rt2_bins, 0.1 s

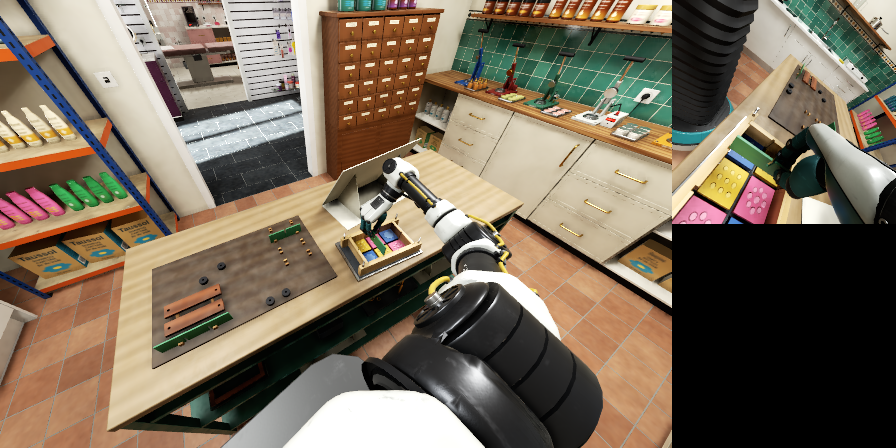R 379 -495 101, 0 1 -100, 22 97 1, 0, tips 15 38 124, 24 53 125, 7 53 125, -10 43 56, -22 41 51. Base. Head -40 46. Camera 54 -58 693, 53 -45 -72, -64 -77 0

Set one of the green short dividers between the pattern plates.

0 128 128 127 128 128 128 255 128 128 128 128 128 128 128 128 128 128 128 128 128 128 128 128 128 128 128 128
